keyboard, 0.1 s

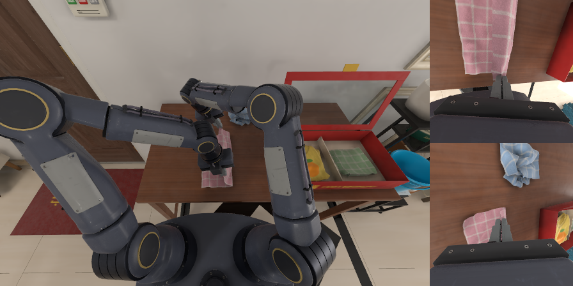R 19 552 496, 44 89 10, 90 -44 0, 2. L 31 551 260, 28 96 0, 96 -28 1, 2. Base. Head 0 54. Camera 650, 0 81 58, 100 0 0

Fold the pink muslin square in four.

R> a7 f5 s1 l1 x1 L> a7 f5 l1 x2
